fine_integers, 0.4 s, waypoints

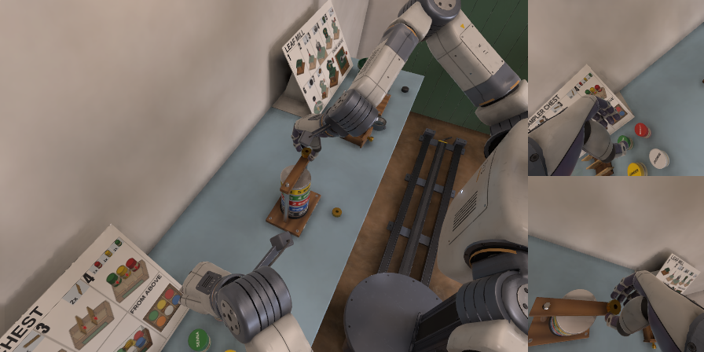R 502 -9 1061, 0 0 -100, 90 -44 0, 27, tips 16 26 124, 22 68 125, 3 69 125, -13 65 121, -28 68 110. L 489 404 1067, 0 0 -100, -100 5 0, 41, tips 15 -19 124, 21 -74 125, 4 -75 125, -13 -75 122, -28 -77 110. Base. Camera 311 505 1657, 33 -52 -79, -87 -50 -3
50198,-897,106052,26620,16635,-49,2749,1552,2579,12400,2170,6753,12470,338,6902,12499,-1281,6530,12137,-2773,6762,10967,48945,40401,106685,21678,-22721,-25,4058,1489,-1892,12420,2114,-7441,12522,385,-7460,12537,-1296,-7524,12167,-2793,-7658,10964,0,0,0

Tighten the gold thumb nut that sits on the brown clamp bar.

49824,-990,105980,16399,26817,-35,2838,1551,2475,12398,2165,6719,12470,336,6854,12503,-1280,7034,12137,-2774,7266,10967,48968,40367,106690,21684,-22722,-40,4047,1488,-1858,12411,2117,-7435,12524,389,-7502,12532,-1294,-7529,12163,-2824,-7678,10946,-2,-8,2
